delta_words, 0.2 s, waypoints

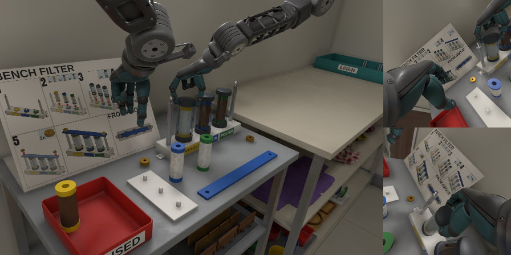R 14 320 841, 0 100 1, -96 0 26, 50, tips 15 15 124, 24 80 125, 5 78 125, -10 42 56. L -108 270 600, 0 100 0, 57 0 -82, 54, tips 15 -13 125, 24 -81 126, 6 -81 126, -10 -40 66. Base. Camera 487, 4 44 90, 100 -9 0

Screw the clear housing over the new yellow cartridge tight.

R left 1 down 1 cw 18 close 16t504540488i498479496m500483495r500501500 L right 0 open 1t500500500i500500500m500500500r500500500 B500500500
